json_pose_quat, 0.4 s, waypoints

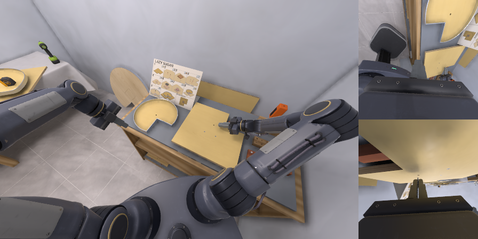R 426 -398 91, 61 57 -56, -68 73 0, 3. L 415 148 290, 1 -42 -91, 64 -69 33, 0. Base. Head -14 52. Camera 45 -19 739, 60 -15 -79, -24 -97 0
{"right": {"position": [0.426, -0.398, 0.091], "rotation": [0.437, -0.324, 0.821, 0.172], "gripper": 0.003}, "left": {"position": [0.415, 0.148, 0.290], "rotation": [0.205, 0.917, 0.335, -0.071], "gripper": 0.000}, "base": [0.000, 0.000, 0.000], "head": [-0.243, 0.906]}

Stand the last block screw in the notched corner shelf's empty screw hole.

{"right": {"position": [0.445, -0.380, 0.085], "rotation": [0.438, -0.321, 0.822, 0.171], "gripper": 0.000}}
